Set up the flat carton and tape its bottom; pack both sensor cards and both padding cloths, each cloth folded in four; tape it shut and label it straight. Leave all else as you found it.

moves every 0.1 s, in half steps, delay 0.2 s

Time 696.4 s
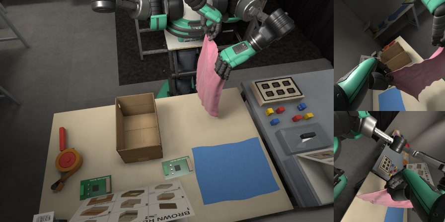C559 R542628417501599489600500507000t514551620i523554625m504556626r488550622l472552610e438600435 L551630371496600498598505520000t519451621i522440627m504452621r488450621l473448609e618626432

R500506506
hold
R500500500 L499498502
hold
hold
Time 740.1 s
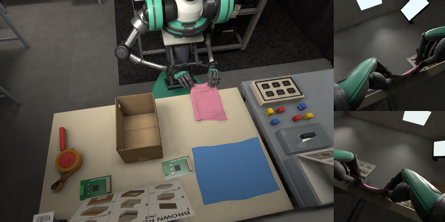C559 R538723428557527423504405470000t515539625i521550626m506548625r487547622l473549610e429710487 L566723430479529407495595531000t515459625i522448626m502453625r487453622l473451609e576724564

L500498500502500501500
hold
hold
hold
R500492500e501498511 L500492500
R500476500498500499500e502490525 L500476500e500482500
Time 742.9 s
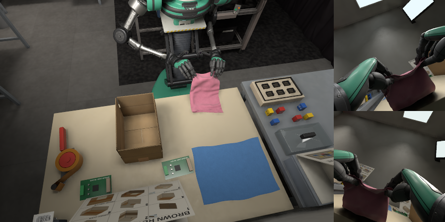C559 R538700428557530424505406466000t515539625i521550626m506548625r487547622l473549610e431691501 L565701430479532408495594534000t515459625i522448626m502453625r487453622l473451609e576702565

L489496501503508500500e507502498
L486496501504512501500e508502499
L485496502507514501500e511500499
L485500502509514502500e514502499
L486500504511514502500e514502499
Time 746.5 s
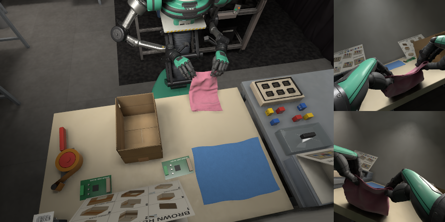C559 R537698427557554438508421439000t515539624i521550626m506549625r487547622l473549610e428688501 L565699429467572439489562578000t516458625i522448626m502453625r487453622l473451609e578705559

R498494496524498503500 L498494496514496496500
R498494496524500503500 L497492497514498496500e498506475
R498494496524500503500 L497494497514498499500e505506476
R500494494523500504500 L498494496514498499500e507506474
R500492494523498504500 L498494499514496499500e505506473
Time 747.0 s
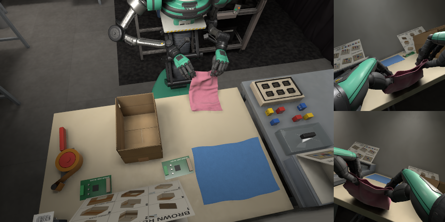C559 R537697426556567451511435425000t515539624i521551626m506549625r487547622l473549610e426684496 L564698429470579447488552585000t516458624i522447626m502453625r487453622l473451609e576706553

R498494496524498503500 L498494499514496499500
R498494496524500503500 L498494499514498496500e511506469
R497492495523500504500 L497494497514498496500e516504466
R500494494523498504500 L500494497514498499500e518502468
R500494494521500503500 L500496497514498499500e515502468
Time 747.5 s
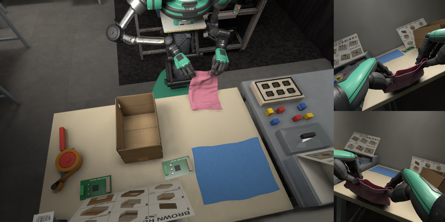C559 R537696425554577467513453413000t516540624i521551626m506549625r487547622l473549610e425680489 L564697429472586457486541590000t516457624i522447626m502453625r487453622l473451609e577707546

R498494496519500503500 L498494499511498499500e516502472
R497496497514500502500 L498496499507498498500t505461477e518502479
R498498499510500501500 L498496499506498500500e519502485
hold
L500500500
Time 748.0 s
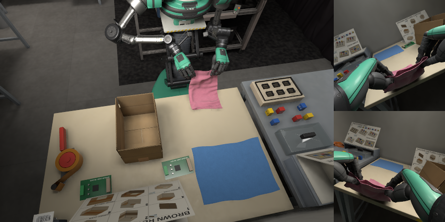C559 R536696425553582480514468406000t516540624i521551626m506549625r487547622l473549610e426676484 L564696429474590465485532593000t516457624i522447627m502453625r487453622l473451609e581708539

R500498500
hold
hold
hold
hold
hold
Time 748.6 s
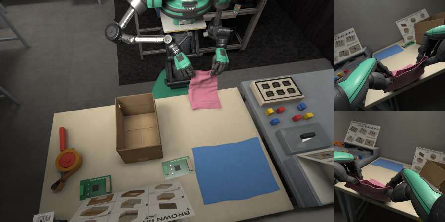C559 R536695425553583481514469406000t516540624i521551626m506549625r487547622l473549610e426676483 L564696429474590466484531594000t516457624i522447627m502453625r487453622l473451609e583708538

R499496502503500500500 L499496502503500500500e509500492
R497492500504500501500 L497492503506500500500e517500483
R496486502509500502500 L495486503508500499500e519500475
R496484502510500504500 L495484503510502501500e518498468
R495484503509500502500 L495484503510502501500e518498468
R495486503509498502500 L497486503507500501500e518498473
R496488502507500501500 L497488503507500501500e520496477
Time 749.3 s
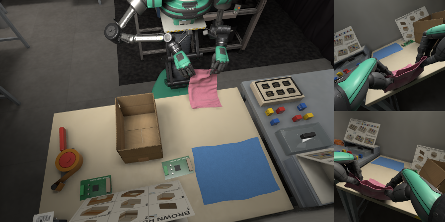C559 R536693425552584485515474404000t516540624i521551626m506549625r487547622l473549610e426674481 L563694430474592471485526595000t516457624i522447627m502453625r487453622l473451609e586708533

R499490502504500501500 L499492502e519496482
L500496500e512498489
Le504500495
hold
hold
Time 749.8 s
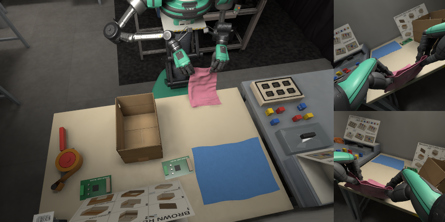C559 R535691426551586490515479403000t516540624i521551626m506549625r487547622l473549610e426672480 L562692430473593475485521597000t516457624i522447627m502453625r487453622l473451609e591707528

hold
hold
hold
R500506497503500500500 L498506499504500501500e508498497
R500512494507500501500 L498512496506500502500e516496490
R501518493510500501500 L501518493509500502500e519496487
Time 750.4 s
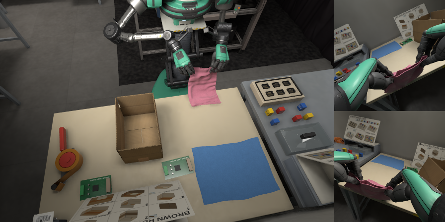C559 R535691426551586490515479403000t516540624i521551626m506549625r487547622l473549610e426672480 L562692430473593476485521597000t516457624i522447627m502453625r487453622l473451609e591707528

R501522490511500502500 L502522491511500502500e519496485
R499524489511500502500 L502522489513500503500e517492480
R501524487514502502500 L501524487513500503500e518492479
R502522489514500502500 L501524487513500503500e518492479
R502522486513500503500 L502524486513500503500e517492478
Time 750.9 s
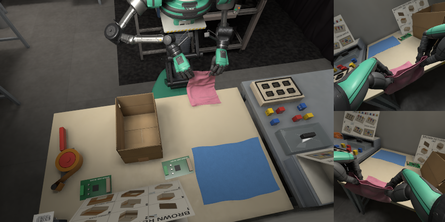C559 R535697424550587498516489402000t516540624i521551626m506549625r487547622l473549610e427673479 L562697428471594485485511598000t516456624i522447627m502453625r487453622l473451609e595706524

R502520483513500503500 L505520485514498502500e515490476
R502520483514500502500 L505520485514498502500e515490473
R503520481514500502500 L504520483514500502500e515490473
R503522481514500502500 L503520481513500503500e514488472
R504518480513500503500 L504520480515500505500e514486472
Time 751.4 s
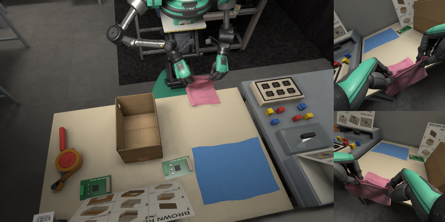C559 R535702421548587510516502401000t516540624i521551626m506549625r487547622l473549610e430673476 L562703425469595496484498599000t516456624i522446627m502453625r487453622l473451609e599704518

R504518480515502505500 L504520480516500503500e513486469
R504518480516502503500 L504518480514500502500e512486468
R503518479514500502500 L504518480514500502500e511486469
R503516479514500502500 L504518480514500502500e504486471
R503516479513500503500 L504518480513500503500e497488473
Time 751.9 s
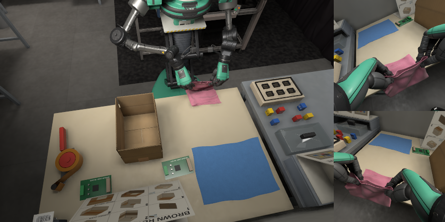C559 R536708416546586521515516402000t516540624i522551626m506549625r487547622l473549610e435674472 L563709420467594509485485598000t516456624i522446627m502453625r487453622l473451609e602700511

R503516479513500503500 L504516480513500503500e500486473
R503518479513500503500 L504516480513500503500e505484473
R504516477514500502500 L504516480513500501500e508480470
R503516479514500502500 L504518480513500501500e506480471
R504514480511500502500 L504514480511498502500e501484474
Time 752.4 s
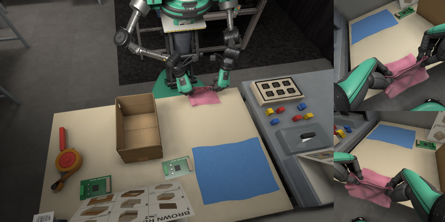C559 R537712410544584532515528405000t516540624i522551626m506549625r487547622l473549610e441675468 L564713415464591521485472595000t516456624i522446627m502453625r487453622l473451609e603697503

R504512483509500502500 L504512483510498504500e497488479
R502510489507502501500 L502508489507500501500e502488483
R501506493504500501500 L502506491504500501500e506488487
R500502494
hold
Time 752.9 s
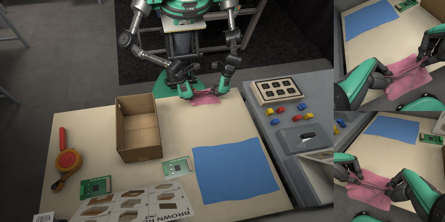C559 R538716406543581540514537408000t516540624i522551626m506549625r487547622l473549610e447675464 L565717411463588530486463592000t516456624i523446627m502453625r487453622l473451609e604693497

hold
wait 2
R500500500503502500500 L500500500503500500500
R500502500504502501500 L501504498506500500500
R500506497507500501500 L501506496507500501500
R501510496511500502500 L501508496510500501500e503488484
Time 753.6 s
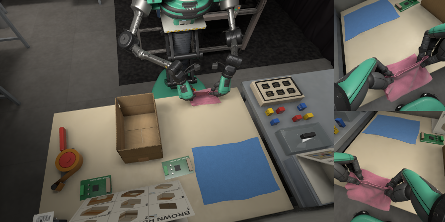C559 R538716406543581540514538409000t516540624i522551626m506549625r487547622l473549610e448674464 L565717411463588530485462591000t516456624i523446627m502453625r487453622l473451609e604692496

R500510494513500503500 L501510496511500502500e507482480
R500510494513500503500 L504512495514500502500e507480480
R501508496511500502500 L504510495513500503500e501484480
R500508497511500502500 L503508497511500502500e498488485
R500506497509500502500 L500506497507500501500e498490487
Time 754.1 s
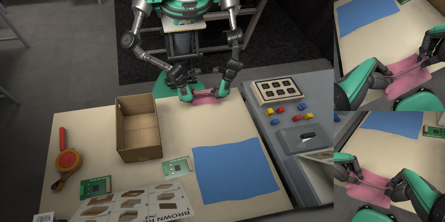C559 R538718405541578548513547413000t516540624i522552626m506549625r487547622l473549610e452674462 L565719410462584538486454587000t516456624i523446627m502453625r487453622l473451609e605688492

R500504497506500502500 L500504497506500500500e502488491
R498504499 L501504498e505492494
hold
L502500501
hold
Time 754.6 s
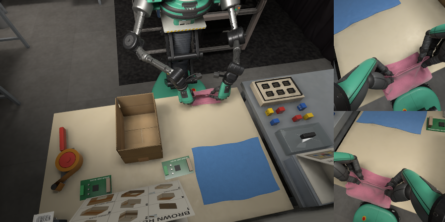C559 R538720404540575553513553416000t516540624i522552626m506549625r487547622l473549610e455674460 L565721409461581544486447584000t516456624i523446627m502453625r487453622l473451609e605685489

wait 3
R500498497t505539478
Rt503531485i497481491m499492495r500502500l500502500
R501498496t501511496i499499499m499503499r500508500l498508500
R500498494t499502500i499501500m499504500r500506500l499506500
R500496494t499494500i499509500m499509500r500510500l499511500
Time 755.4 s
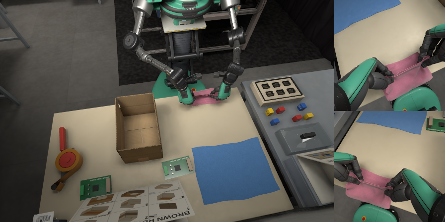C559 R538720404540575553513553416000t516540624i522552626m506549625r487547622l473549610e455674460 L565721409461581544486448584000t516456624i523446627m502453625r487453622l473451609e605685489

R501498496t499495500i499501498m499506500r500503500l501503500
R501498496t499491500i499507498m499509500r500507500l501506500
Rt500497500i499501499m500502500r500502500l501501500
Rt500494500i500506500m500506500r500507500l500507500
R500498500t500490500i500509500m500509500r500510500l500511500
